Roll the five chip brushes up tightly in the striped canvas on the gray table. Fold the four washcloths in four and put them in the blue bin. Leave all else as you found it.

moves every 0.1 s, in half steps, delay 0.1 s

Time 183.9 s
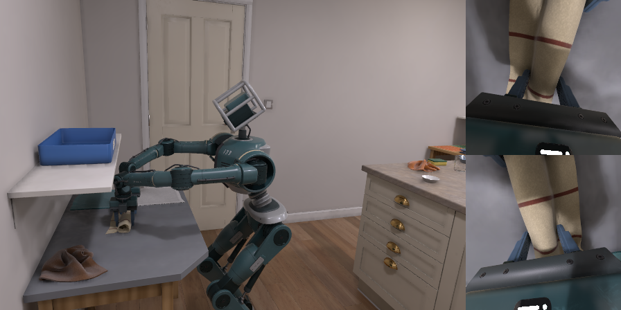C514 R382666605502600491402500479054e414597676 L388665573498600508598500521053e457596540

R500500500 L500500500
hold
R500500500500500500497 L500500500500500500497
hold
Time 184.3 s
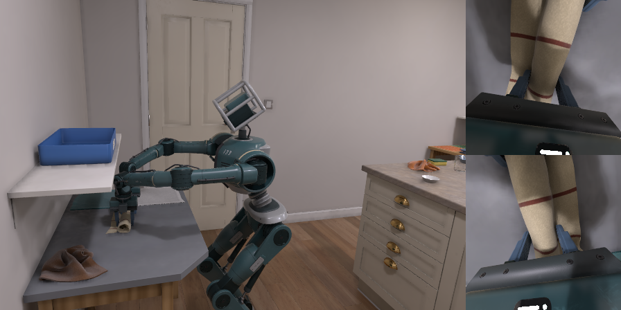C514 R383666605502600491402500479048e414597676 L388665573498600508598500521047e457596540

R500500500500500500497 L500500500500500500497
hold
hold
hold
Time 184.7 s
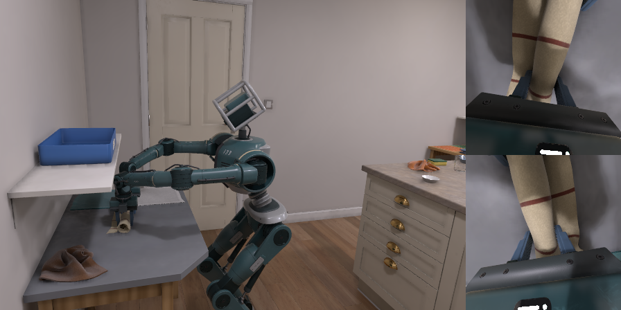C514 R383666605502600491402500479045e414597677 L388665573498600508598500521044e457596539

R501500498500500500497 L500500500500500500497
hold
R502500501500500500497 L502500501500500500497
hold
